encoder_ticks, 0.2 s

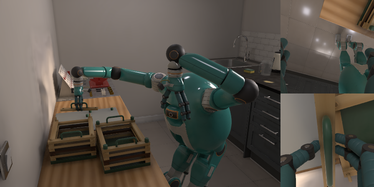R joints 96 81 -58 73 95 -99 -43, 563 -431 978, 2 3 -100, 51 86 4, 20, tips 0 -19 145, 12 18 146, -12 18 146. L joints 139 92 -77 103 -58 115 -41, 399 313 1169, 0 0 -100, 0 -100 0, 126, tips 0 75 145, 12 -74 147, -12 -74 147. Torso joints 413. Base. Camera 1004 1049 1552, -49 -81 -31, -85 52 -2
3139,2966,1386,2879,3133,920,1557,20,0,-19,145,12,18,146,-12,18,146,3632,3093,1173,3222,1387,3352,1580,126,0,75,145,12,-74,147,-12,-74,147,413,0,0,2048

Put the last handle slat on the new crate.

3176,2886,1377,2757,3095,902,1422,5,0,9,131,12,-4,137,-12,-5,136,3632,3093,1173,3222,1388,3352,1580,126,0,75,145,12,-74,147,-12,-74,147,413,0,0,2048
